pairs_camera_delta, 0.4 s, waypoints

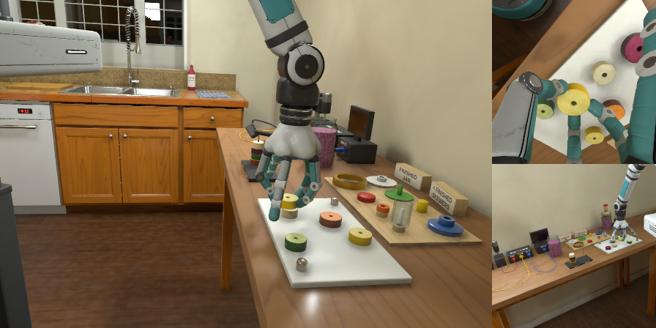R 84 66 699, -5 95 30, 100 5 -1, 35, tips 0 -26 146, 107 -35 134, 15 20 146, -15 21 146, -106 -34 135. Camera 341, 5 -95 -30

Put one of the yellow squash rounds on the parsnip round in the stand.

position x=-6 y=-66 z=+60 rotation rx=-0.1 ry=-0.8 rz=-0.1 grip=-15 thumb thumb_x=+0 thumb_y=+20 thumb_z=-11 index index_x=-8 index_y=+3 index_z=+6 middle middle_x=-12 middle_y=-15 middle_z=-10 ring ring_x=+10 ring_y=-14 ring_z=-8 little little_x=+9 little_y=+3 little_z=+7
